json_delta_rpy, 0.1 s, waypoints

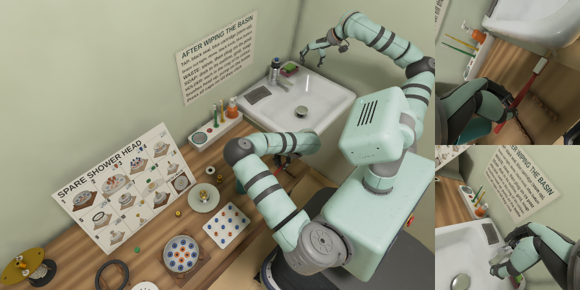R 521 -383 313, 0 0 -100, 94 34 0, 52, tips 12 7 105, 17 71 106, 3 71 105. L 366 -62 60, -23 20 -95, -97 0 23, 7, tips 13 -30 104, 20 -49 105, 6 -49 105. Base. Camera 112 494 968, 46 -39 -80, -69 -73 -4

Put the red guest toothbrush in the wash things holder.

{"right": {"position": {"x": 1.0, "y": 0.5, "z": -0.3}, "rotation": {"roll": -0.2, "pitch": -0.1, "yaw": -0.6}, "grip": 0.65, "thumb": {"thumb_x": 0.7, "thumb_y": -0.4, "thumb_z": 0.0}, "index": {"index_x": 0.0, "index_y": 0.2, "index_z": 0.0}, "middle": {"middle_x": 0.0, "middle_y": 0.2, "middle_z": 0.0}}, "left": {"position": {"x": 78.5, "y": 25.3, "z": 41.2}, "rotation": {"roll": -13.3, "pitch": -2.7, "yaw": 3.1}, "grip": 0.00, "thumb": {"thumb_x": 0.8, "thumb_y": -10.3, "thumb_z": -3.4}, "index": {"index_x": -1.1, "index_y": 5.8, "index_z": -2.0}, "middle": {"middle_x": -0.4, "middle_y": 4.0, "middle_z": -1.8}}, "base": {"forward": 0.3, "left": 0.0, "turn_left": 0.0}}
